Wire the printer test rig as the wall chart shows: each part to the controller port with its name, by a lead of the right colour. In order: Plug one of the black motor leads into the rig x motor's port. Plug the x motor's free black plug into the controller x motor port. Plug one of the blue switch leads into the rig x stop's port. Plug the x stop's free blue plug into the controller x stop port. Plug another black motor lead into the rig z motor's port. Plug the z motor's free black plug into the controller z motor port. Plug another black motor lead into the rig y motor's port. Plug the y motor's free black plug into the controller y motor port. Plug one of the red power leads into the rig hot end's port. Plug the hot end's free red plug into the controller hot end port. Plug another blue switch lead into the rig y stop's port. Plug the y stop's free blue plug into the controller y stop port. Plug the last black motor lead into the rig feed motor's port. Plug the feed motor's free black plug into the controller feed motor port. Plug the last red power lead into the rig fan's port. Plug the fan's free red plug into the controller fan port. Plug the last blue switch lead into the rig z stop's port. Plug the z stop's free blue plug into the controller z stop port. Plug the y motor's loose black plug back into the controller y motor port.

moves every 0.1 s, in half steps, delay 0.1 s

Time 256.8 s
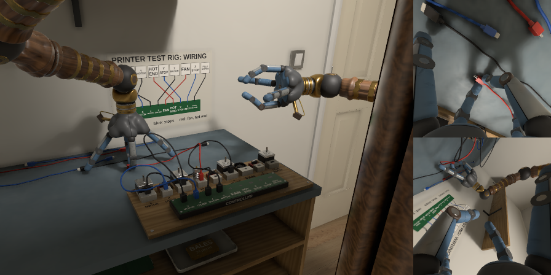C521 R535544483401500486500400500024t500478679i644500660m500522679r354500658e679536419 L440606472500600500464500593007t500513678i634500668m500487678r364500666e412498378

Li492500505r508500505
Li492500505r508500505
L500498496i493500504r508500505
L500488496i494500503r508500505
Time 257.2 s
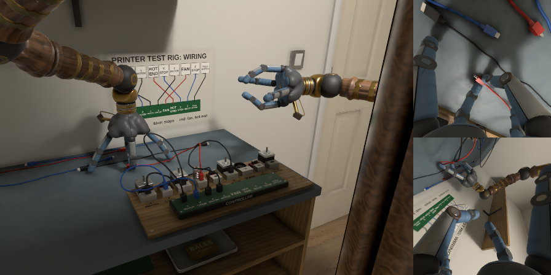C521 R535544483401500486500400500024t500478679i644500660m500522679r354500658e679536419 L440606472501600500464500593007t500513678i626500673m500487678r372500671e412498378

L500474496500498500500
L502450494500488500500i496500502m500514492r503500501
L506432486500474500500i496500502r501500500
L517426464500454500500e479492468
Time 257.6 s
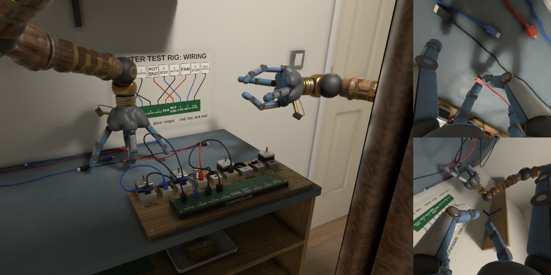C521 R535544483401500486500400500024t500478679i644500660m500522679r354500658e679536419 L441598471500600500458500591007t500513678i620500675m500487678r379500675e410496376

L525428446500436500500r503500501
L529424439500426500500
L529414441498422500500i498500500r504500502
L529408455498420500500
